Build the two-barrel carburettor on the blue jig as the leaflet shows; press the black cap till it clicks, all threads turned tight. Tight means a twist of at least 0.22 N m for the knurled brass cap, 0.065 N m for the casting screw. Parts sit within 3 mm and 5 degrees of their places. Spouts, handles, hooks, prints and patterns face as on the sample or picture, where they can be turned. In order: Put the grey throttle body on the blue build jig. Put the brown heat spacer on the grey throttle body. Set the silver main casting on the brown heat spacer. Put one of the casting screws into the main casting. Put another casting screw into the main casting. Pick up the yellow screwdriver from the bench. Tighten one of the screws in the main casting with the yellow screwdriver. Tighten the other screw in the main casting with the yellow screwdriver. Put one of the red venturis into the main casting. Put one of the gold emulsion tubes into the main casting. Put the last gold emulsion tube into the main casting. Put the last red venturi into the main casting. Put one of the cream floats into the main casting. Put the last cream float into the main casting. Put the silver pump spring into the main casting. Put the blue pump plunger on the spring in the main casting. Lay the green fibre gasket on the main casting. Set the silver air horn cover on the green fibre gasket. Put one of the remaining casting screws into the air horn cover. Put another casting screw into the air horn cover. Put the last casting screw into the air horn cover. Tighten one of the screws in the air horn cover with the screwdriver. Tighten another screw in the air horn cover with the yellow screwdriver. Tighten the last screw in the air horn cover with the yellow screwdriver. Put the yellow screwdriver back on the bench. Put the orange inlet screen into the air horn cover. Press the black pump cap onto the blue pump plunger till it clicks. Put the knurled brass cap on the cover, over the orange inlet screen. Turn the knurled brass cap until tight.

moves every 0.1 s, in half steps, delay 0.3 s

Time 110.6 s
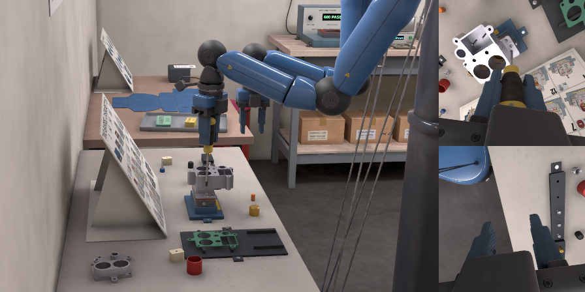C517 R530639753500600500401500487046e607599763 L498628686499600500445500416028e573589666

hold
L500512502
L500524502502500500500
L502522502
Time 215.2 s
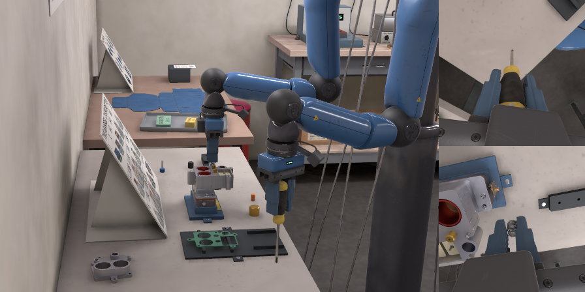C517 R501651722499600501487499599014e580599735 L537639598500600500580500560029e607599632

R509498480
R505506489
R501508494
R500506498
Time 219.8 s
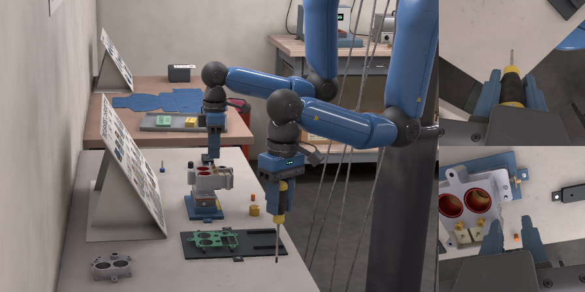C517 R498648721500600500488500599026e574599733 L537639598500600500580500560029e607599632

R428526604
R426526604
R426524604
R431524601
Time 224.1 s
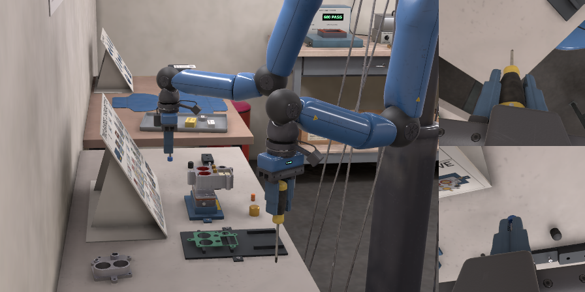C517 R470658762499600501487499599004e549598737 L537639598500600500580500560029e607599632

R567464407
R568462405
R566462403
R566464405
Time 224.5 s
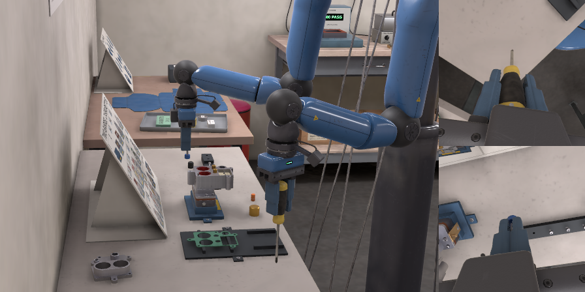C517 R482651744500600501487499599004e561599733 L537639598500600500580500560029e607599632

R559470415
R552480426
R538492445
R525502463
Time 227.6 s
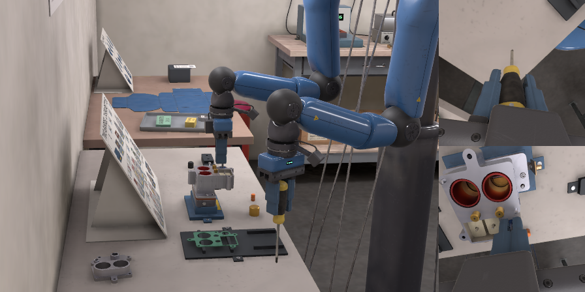C517 R506649709500600500488500599004e580599738 L537639598500600500580500560029e607599632

hold
R500488500
R502470500
R502462500
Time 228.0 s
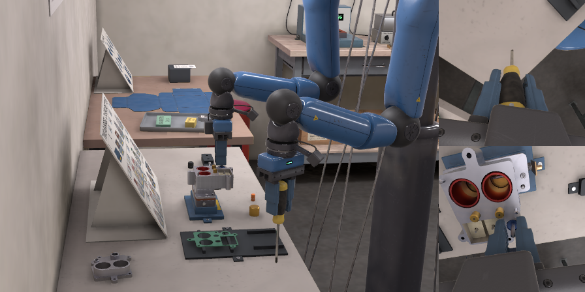C517 R506650709500600500488500599014e580599738 L537639598500600500580500560029e607599632

R500468500
R500478500
R500484500
R500490500
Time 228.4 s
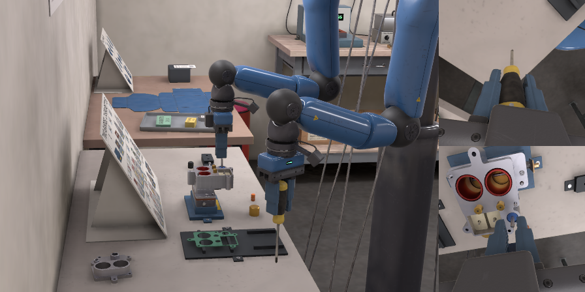C517 R506643709500600500488500599014e580599737 L537639598500600500580500560029e607599632

R500494500
R500496500
hold
hold
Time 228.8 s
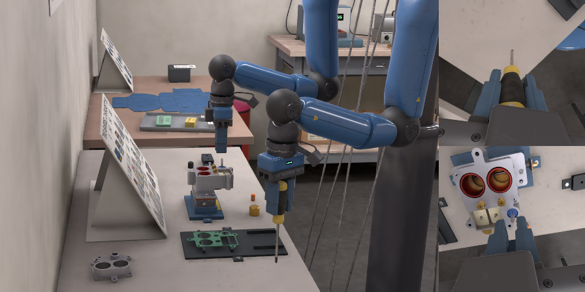C517 R506641709500600500488500599014e579599737 L537639598500600500580500560029e607599632

hold
R496508472500500500515
R492518438
R487526408
R484534387
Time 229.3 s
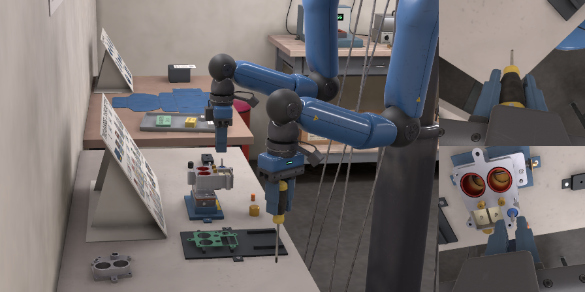C517 R506640709500600500488500599014e579599737 L537639598500600500580500560029e607599632

R484536377500498500500
R483536375
R483536375
R484536377
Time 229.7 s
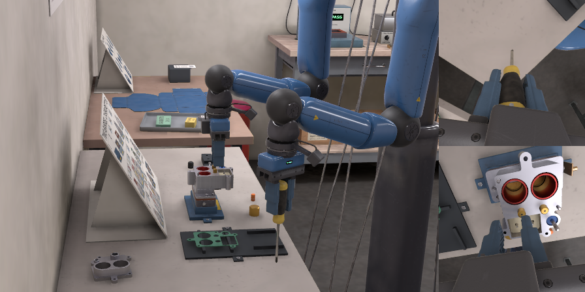C517 R504646690500600500488500599029e569600734 L537639598500600500580500560029e607599632

R485534383
R486530394
R489522417
R493514445
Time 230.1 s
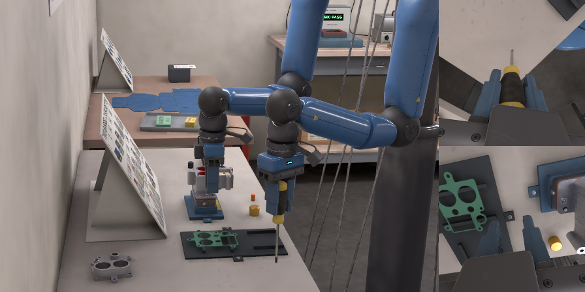C517 R500654663500600501487499599029e555598720 L537639598500600500580500560029e607599632

R496508466498498501500
R496506481
R498502489
R499502494
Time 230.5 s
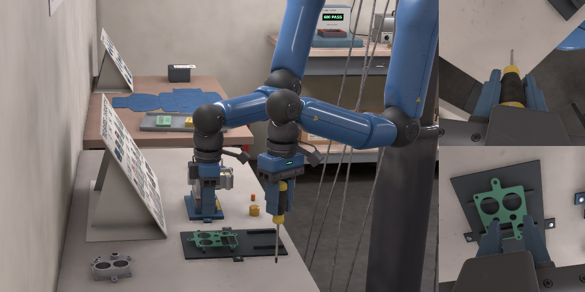C517 R497660644500600501487499599029e546593706 L537640598500600500580500560029e607599632

hold
hold
hold
hold
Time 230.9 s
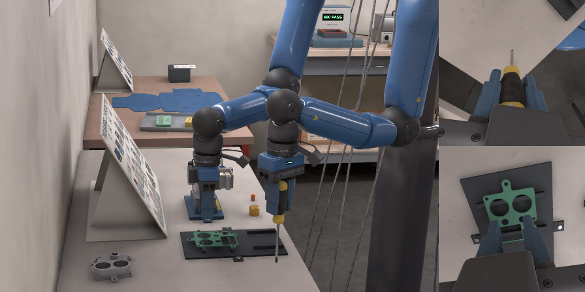C517 R497661641500600500487500599029e545593704 L537639598500600500580500560029e607599632

hold
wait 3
R498536500
R498572500
R498574501
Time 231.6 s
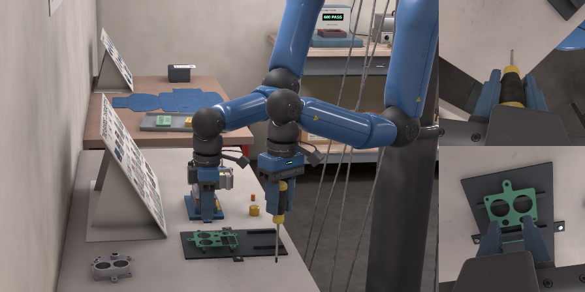C517 R497661641500600500486500599029e546593704 L537639598500600500580500560029e607599632

R500558502
R500532500
hold
hold
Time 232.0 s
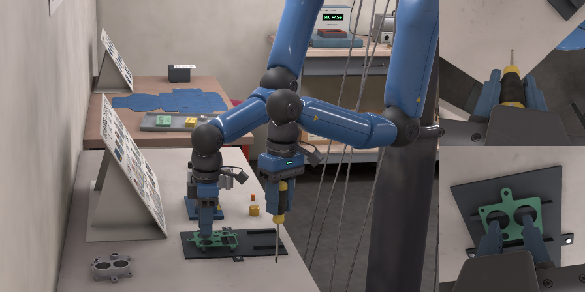C517 R497674641500600500486500599029e543591701 L537639598500600500580500560029e607599632

R500500500500500500497
R500502500
hold
hold
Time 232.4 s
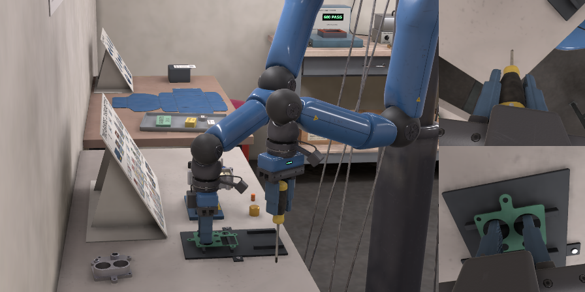C517 R497677641500600500486500599029e543591701 L537639598500600500580500560029e607599632

hold
R500502500500502500497
hold
R500502500500500500497
hold
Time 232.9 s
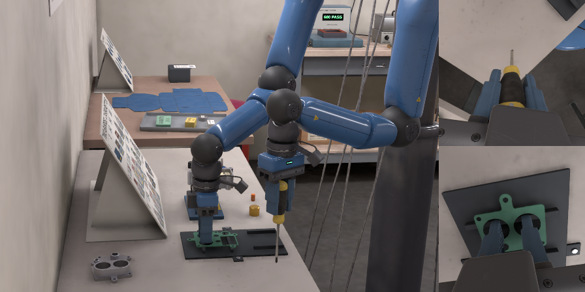C517 R497677641500600500487500599023e543590701 L537639598500600500580500560029e607599632

R500502500500500500497
hold
hold
hold
hold
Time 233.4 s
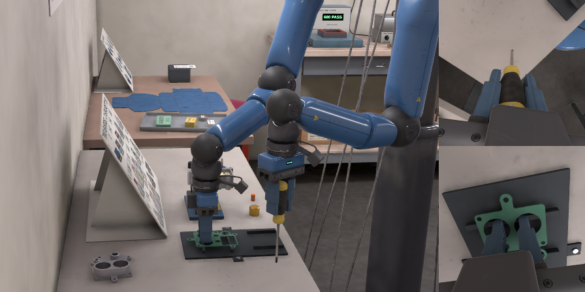C517 R497677641500600500487500599019e543590701 L537639598500600500580500560029e607599632

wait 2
R500492502
R501476502
R501440506
R500410518
R499402547
R498412576
R496436602
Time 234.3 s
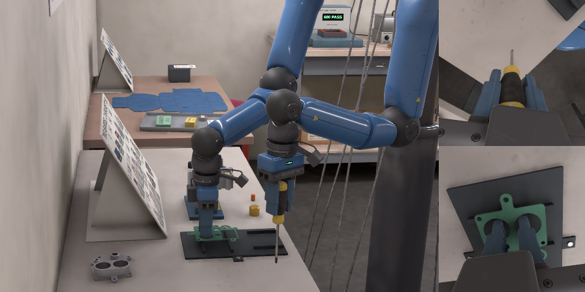C517 R496668642499600500487500599019e546593705 L537640598500600500580500560029e607599632

R494458620
R494470628
R496472631502502499500
R497474625
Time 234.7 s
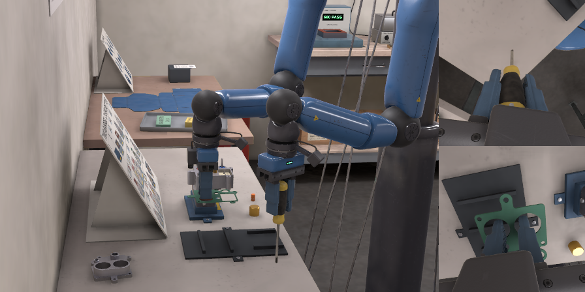C517 R496651660499600499487501599019e553598719 L537639598500600500580500560029e607599632

R498476613
R498482586
R498488559
R499494539
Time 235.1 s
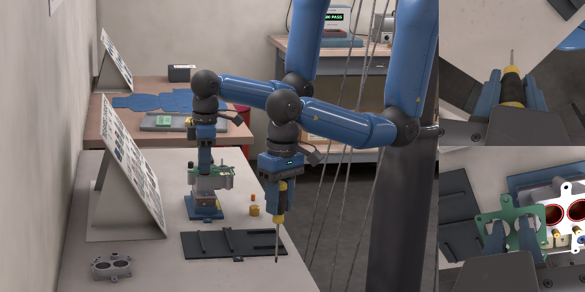C517 R495645687500600499488501599019e563600730 L537639598500600500580500560029e607599632

R497496522
R499498512
R500498508
hold
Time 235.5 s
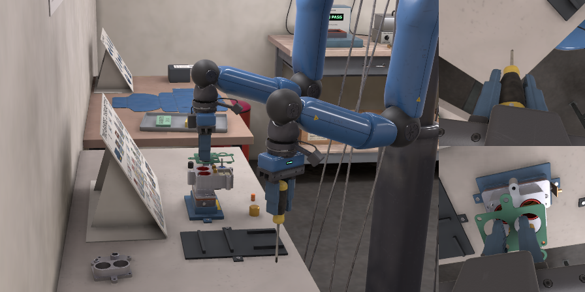C517 R495642699500600500488500599019e566600732 L537639598500600500580500560029e607599632

hold
hold
R500524500
R500546500500500502500
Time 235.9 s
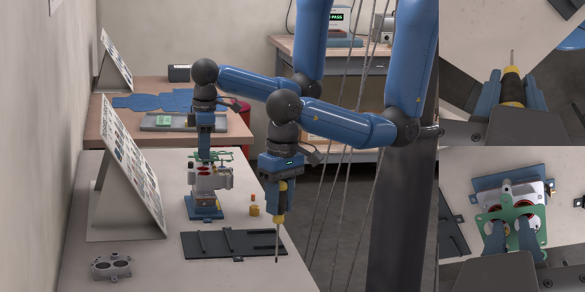C517 R495642701500600500488500599019e566600732 L537639598500600500580500560029e607599632

R502544500
R502528500
R500512500
hold
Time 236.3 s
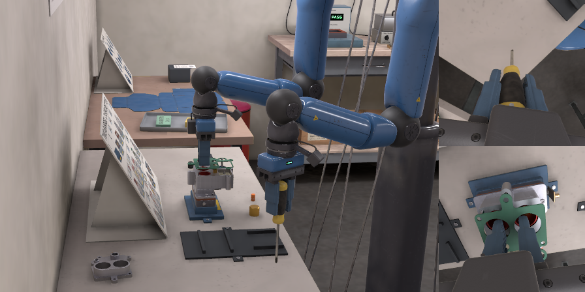C517 R495649700500600500488500599019e567600733 L537639598500600500580500560029e607599632

R500500500
hold
hold
R500504500
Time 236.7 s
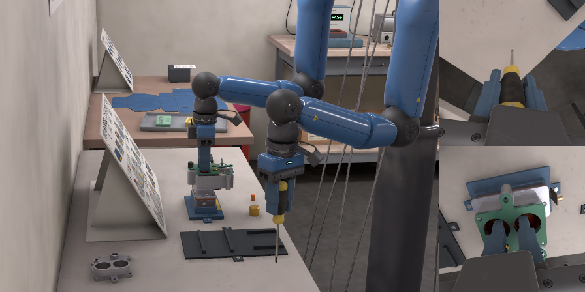C517 R495651700499600500488500599019e568600733 L537639598500600500580500560029e607599632

R500508500
R500506500
hold
hold
R500500500500500500510
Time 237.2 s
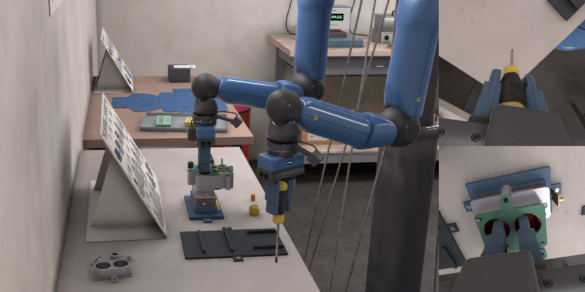C517 R495652700499600500488500599019e568600733 L537639598500600500580500560029e607599632

hold
hold
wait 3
R502490500
R502470500
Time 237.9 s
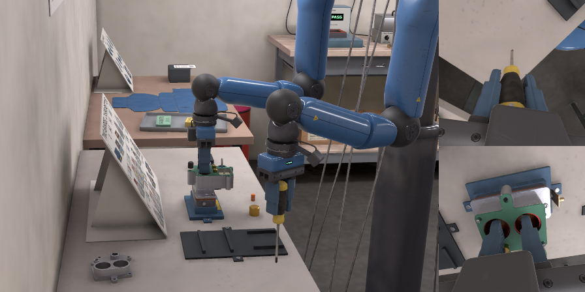C517 R495652700499600500488500599029e568600733 L537639598500600500580500560029e607599632

R500454500
R500446500
R500450500
R500462500
